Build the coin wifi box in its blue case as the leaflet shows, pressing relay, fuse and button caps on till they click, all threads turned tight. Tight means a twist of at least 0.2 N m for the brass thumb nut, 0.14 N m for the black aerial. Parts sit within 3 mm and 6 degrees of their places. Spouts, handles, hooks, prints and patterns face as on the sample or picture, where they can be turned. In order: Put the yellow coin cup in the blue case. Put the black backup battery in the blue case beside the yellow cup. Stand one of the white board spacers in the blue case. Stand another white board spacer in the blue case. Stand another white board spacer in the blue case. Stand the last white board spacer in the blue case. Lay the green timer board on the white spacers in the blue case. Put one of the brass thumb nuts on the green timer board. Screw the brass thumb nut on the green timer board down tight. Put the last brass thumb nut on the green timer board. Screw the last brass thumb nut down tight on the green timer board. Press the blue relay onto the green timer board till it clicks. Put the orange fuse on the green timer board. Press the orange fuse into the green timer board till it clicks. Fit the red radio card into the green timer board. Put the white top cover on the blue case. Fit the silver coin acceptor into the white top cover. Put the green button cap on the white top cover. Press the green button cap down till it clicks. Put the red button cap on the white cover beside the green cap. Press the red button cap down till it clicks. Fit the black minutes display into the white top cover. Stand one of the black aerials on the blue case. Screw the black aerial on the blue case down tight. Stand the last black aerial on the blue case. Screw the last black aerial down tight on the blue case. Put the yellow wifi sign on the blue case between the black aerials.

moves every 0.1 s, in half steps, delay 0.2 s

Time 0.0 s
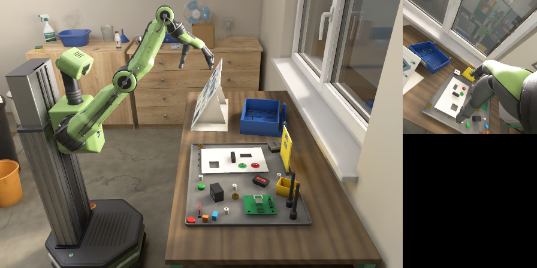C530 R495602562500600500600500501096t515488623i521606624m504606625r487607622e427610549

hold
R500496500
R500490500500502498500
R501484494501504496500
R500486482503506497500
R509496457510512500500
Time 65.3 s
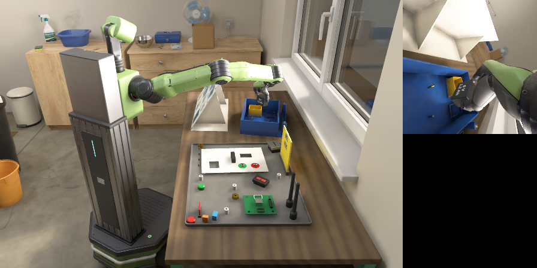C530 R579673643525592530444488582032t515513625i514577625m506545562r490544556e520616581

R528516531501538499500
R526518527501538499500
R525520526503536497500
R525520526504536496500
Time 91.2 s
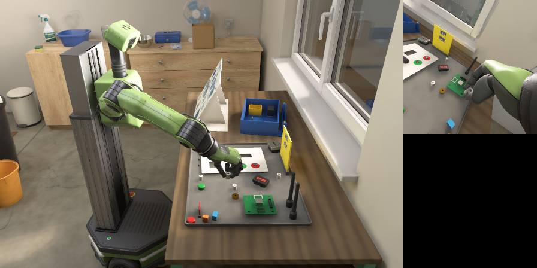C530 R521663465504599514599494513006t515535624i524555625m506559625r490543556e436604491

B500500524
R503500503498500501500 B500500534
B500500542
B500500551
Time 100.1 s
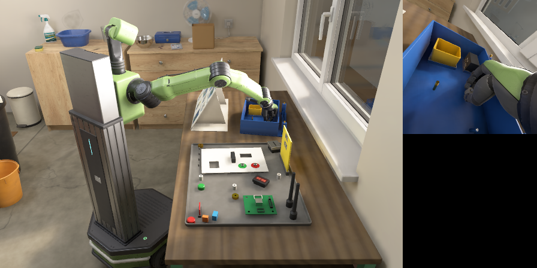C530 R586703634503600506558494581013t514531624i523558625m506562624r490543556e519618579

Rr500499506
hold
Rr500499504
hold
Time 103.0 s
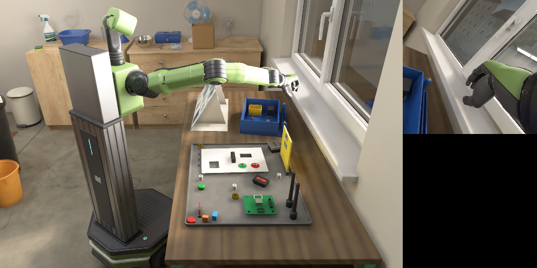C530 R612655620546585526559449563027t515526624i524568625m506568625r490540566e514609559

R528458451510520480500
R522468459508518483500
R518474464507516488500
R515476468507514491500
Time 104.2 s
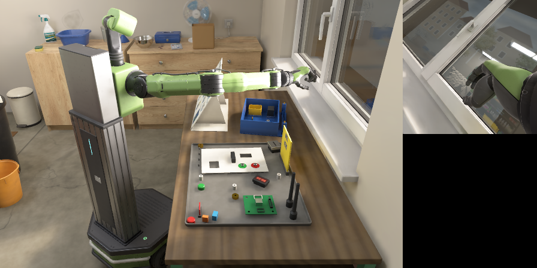C530 R624639602571568521557428539027t515526624i524568625m506568625r490540566e511617549

B500500470
R499500494 B500500454
R500500493 B500500442
R501500496500502500500 B500500433
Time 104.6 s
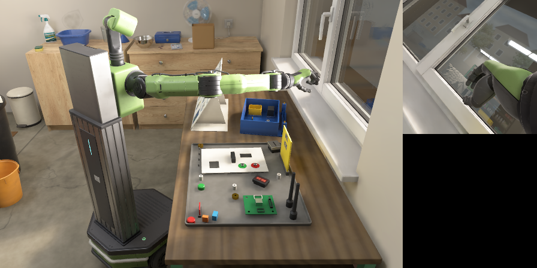C530 R624639590572568517559428536027t515526624i524568625m506568625r490540566e509617545

B500500427
R498498499 B500500426
B500500429
B500500435
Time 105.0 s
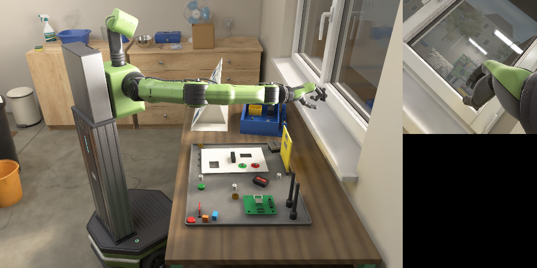C530 R616639544574568502565428523027t515526624i524568625m506568625r490540566e496617525

B500500444
R499498504 B500500456
B500500471
R501500506 B500500487
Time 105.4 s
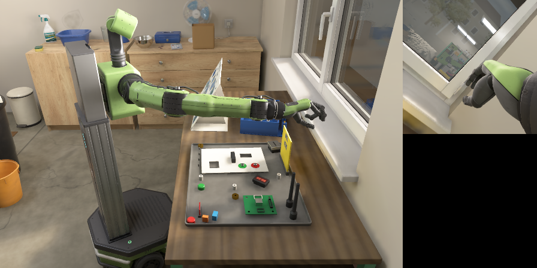C530 R602639505573567489568428511027t515526624i524568625m506568625r490540566e479617507

R503502507
hold
hold
hold
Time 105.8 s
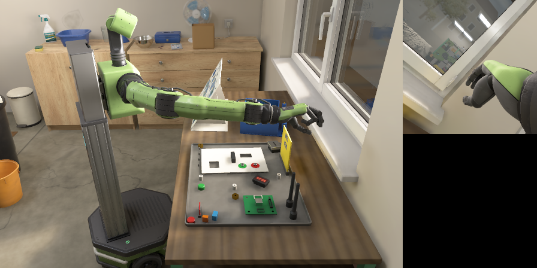C530 R598639498572568486569428508027t515526624i524568625m506568625r490540566e473616502

hold
R499492484501508494500
R497482465502514490500
R493478452503518486500
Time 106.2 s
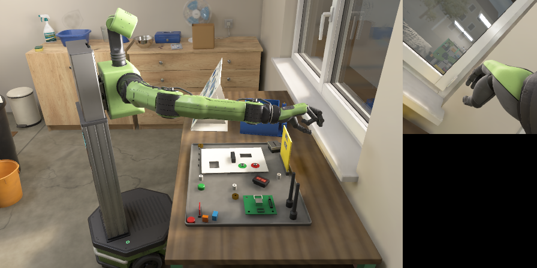C530 R598639498572568486569428508027t515526624i524568625m506568625r490540566e474616503

R490480447503522486500
R487482442505528485500
R484484438507530485500
R480492435509532487500
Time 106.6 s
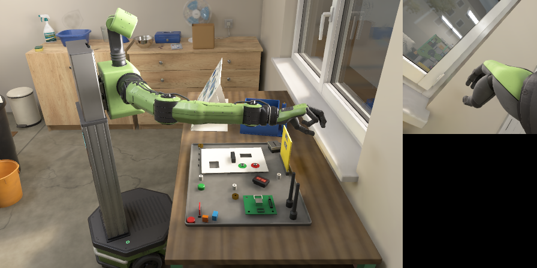C530 R596634487576561476562422497027t515526624i524568625m506568625r490540566e472621501

R478498437510534490500
R477508442512536492500
R476514448513536494500e502560500
R476522459515534497500e509572506
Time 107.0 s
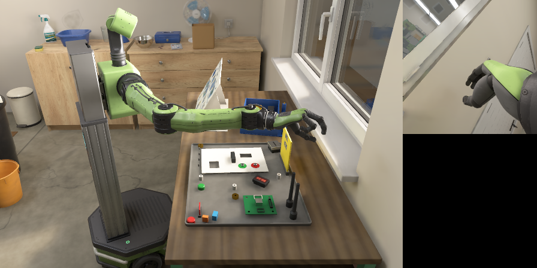C530 R592633473574556463552418477027t515526624i524568625m506568625r490540566e470629499

R480530468518532500500
R480538478520532504500
R480542490523530507500
R483546503522526511500
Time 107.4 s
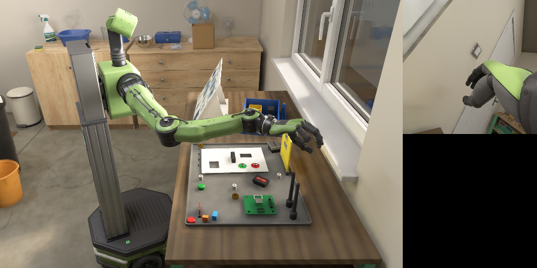C530 R588639464564561453543421456027t515526624i524568625m506568625r490540566e472642500

R487550516524524513500
R490554531528520516500
R493554546529518518500
R497552558529512520500
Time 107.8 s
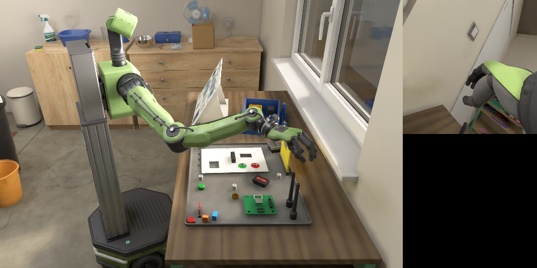C530 R584650466550574454538434435027t515526624i524568625m506568625r490540566e478651505

R496550571528508522500
R498546581528506524500
R499542589528502524500
R500538594528500524500
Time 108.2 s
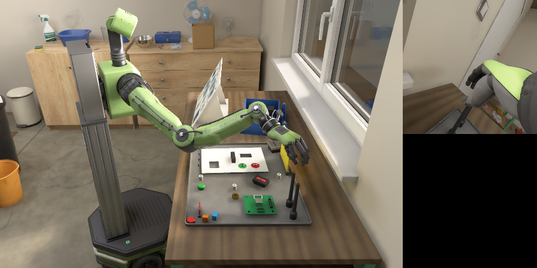C530 R583662479534588468540455420027t515526624i524568625m506568625r490540566e486658515

R498536595526496525500
R496536595522496525500
R492542592520496522500
R490558580516498522500
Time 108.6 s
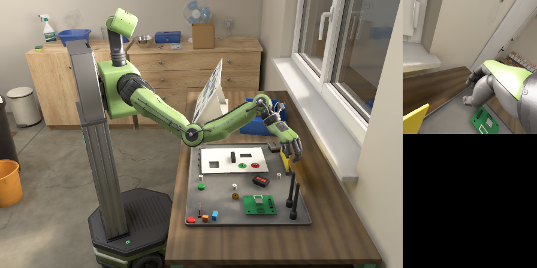C530 R582670500518597486547479414027t515526624i524568625m506568625r490540566e494662526

R488572561511498518500
R491578535504502513500
R495574513
R498560502500502502500
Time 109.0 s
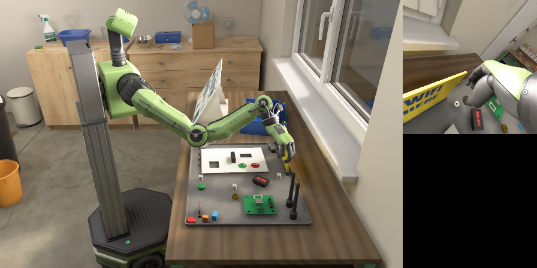C530 R579683515504600495550494414027t515526624i524568625m506568625r490540566e497667534

R500546500
R500524500
R500508500
hold
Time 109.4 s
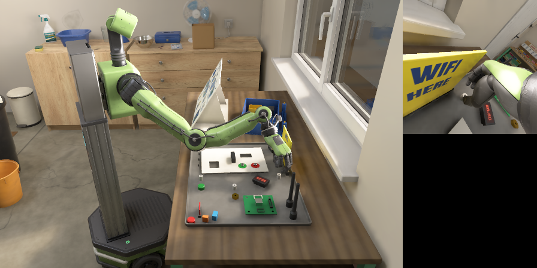C530 R579695516502600495549495413027t515526624i524568625m506568625r490540566e495672535

hold
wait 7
R496516497500502500500
R493532496500504500500
R492538498
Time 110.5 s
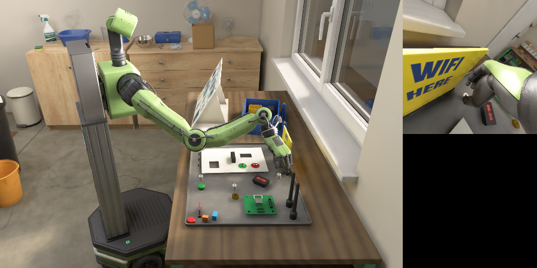C530 R579695516503600495549495413027t515526624i524568625m506568625r490540566e494672535

R496530499t500503501i500496500m500496500
R498516500500500500500i500495500m500495500
R500504500t500504500i500495500m500495500
R500500500t500505500i500494500m501495500
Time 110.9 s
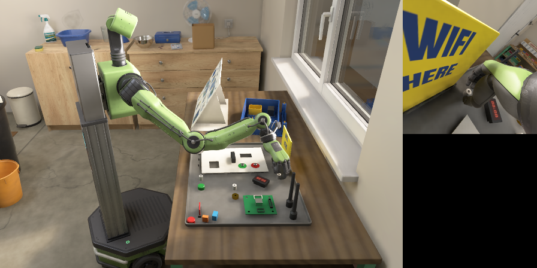C530 R577702515502600495547494412026t515526624i524567626m506568625r490540566e493675535

Rt500505500i500495500m501495500
Rt500505500i500494500m500495500
Rt500505500i500494500m500495500
Rt500501500i500494500m500499500
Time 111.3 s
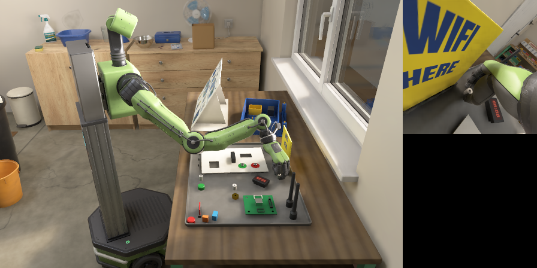C530 R578702515502600495547494412013t515532625i524560626m507561625r490540566e492675535

Rt500502499i500498499m500498499
R500496500t500508497i499497498m500496498r500500499
R498482498t501513496i499497498m499494497r500500497
R495460495498500500500
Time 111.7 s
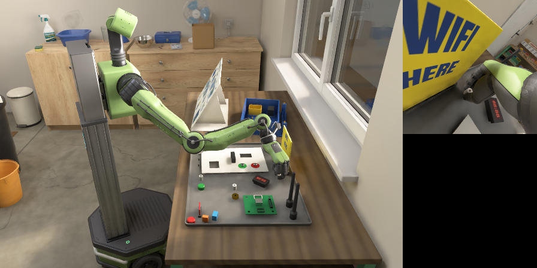C530 R577702515502600495547494412009t515532625i524555626m507559626r490540566e492675535

R491440492498502502500i499496499r500500497
R489426486498502502500r500500497
R495418475496502497500
R502414460494500491500r500500497
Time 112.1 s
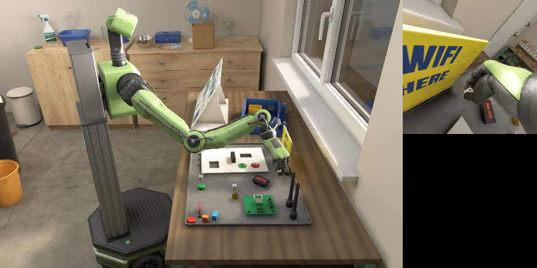C530 R577695514502600494547494412007t516535624i524555625m506558625r490540563e493673534

R505422442489500486500
R504434427483502482500r500501497
R504444419480502480500
R504448415478502477500
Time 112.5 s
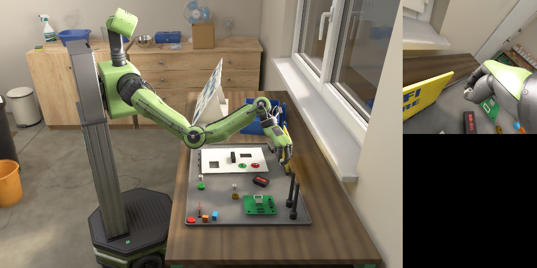C530 R577678506507599489546487412007t516535624i524555625m506558625r490541559e494666529

R504450417474500477500t500510497r500501498
R504448419472498476500
R504446425472494478500
R505444434474492479500
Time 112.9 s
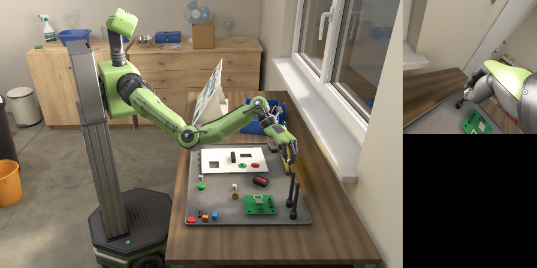C530 R578667488522594474541466415007t516535624i524555625m506558625r490542557e489661519

R507444442474490479500
R507442453473488480500
R509442463473484482500
R513442476473480482500
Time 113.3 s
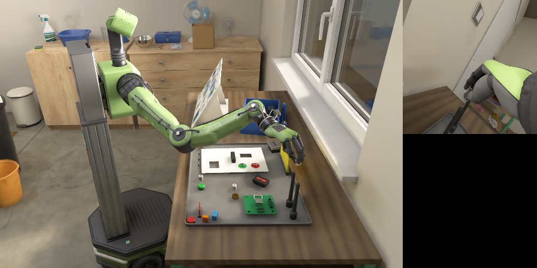C530 R580655473538582458538444426007t515535624i524555625m506558625r490542556e482655510

R516444489474478485500
R516446499476476487500
R518450510480474490500
R519456516481474492500
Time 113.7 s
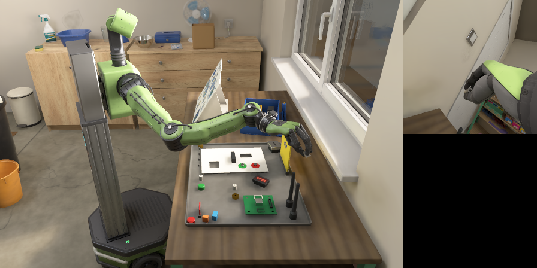C530 R583642467554568450539427444007t515535624i524555625m506558625r490542556e475647503

R518468520485476495500
R516476522488480498500
R514482523492484500500
R510486520492486500500e494472497
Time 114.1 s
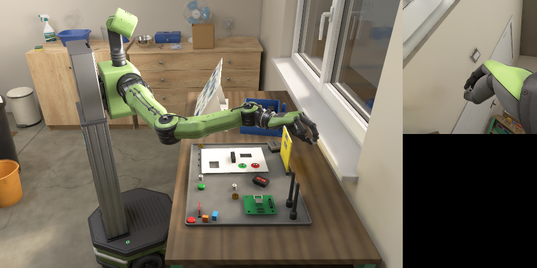C530 R588633469566557452543418462007t515535624i524555625m506558625r490542556e471638499

R507492514496490499500e493466495
Rt499511497i499495498m500494497r499501500
hold
Re500498500
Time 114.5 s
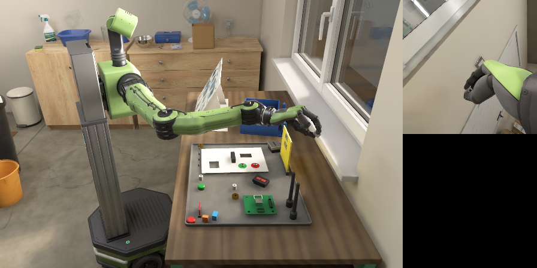C530 R590630473571555456547416472007t515535624i524555625m506558625r490542556e471633499

Re498492500
Re498490500
Re498490500
B500500501
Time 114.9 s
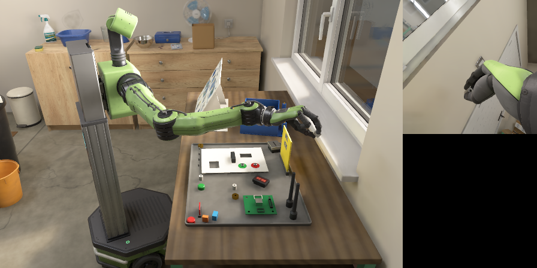C530 R590630474571555456547416471006t514535624i524554625m506558625r489543556e471634499

B500500509
B500500525
R501500504 B500500544
R503500507 B500500558
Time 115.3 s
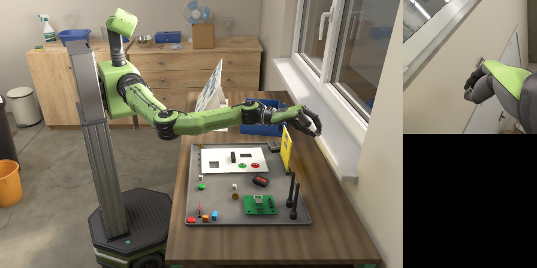C530 R592630476572555457547416472006t514535624i524554625m506558625r489543556e471634499

R502500507 B500500566
R501498504 B500500569
B500500565
B500500555
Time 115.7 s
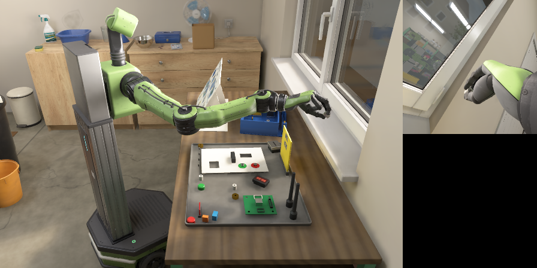C530 R611630512578555470551416480006t514535624i524554625m506558625r489543556e487637513

R499496497 B500500541
B500500524
R499498495
R499500495e495468492
